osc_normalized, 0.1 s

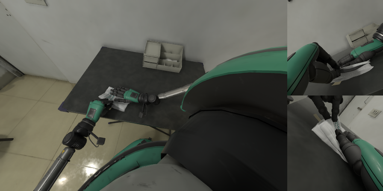R 415 -163 715, 38 24 -89, 76 48 45, 30, tips 55 104 74, 26 143 97, 4 153 102, -18 145 97, -40 123 86. L 401 -81 798, 32 -70 -64, -48 46 -75, 0, tips 13 -41 125, 16 -53 126, 6 -44 64, -10 -43 57, -22 -41 51. Camera 116 -45 1275, 40 -38 -84, -59 -80 8

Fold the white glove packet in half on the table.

[0.000, 0.000, 0.000, 0.000, 0.000, 0.000, 0.38, 0.000, 0.000, 0.000, 0.000, 0.000, 0.000, 0.000, 0.000, 0.000, 0.000, 0.000, 0.000, 0.000, 0.000, 0.000, -0.006, 0.012, 0.003, 0.000, 0.000, 0.000, 0.89, -0.001, 0.037, 0.005, 0.000, -0.034, 0.000, 0.000, 0.008, 0.025, 0.000, 0.008, 0.003, 0.000, 0.000, 0.000]
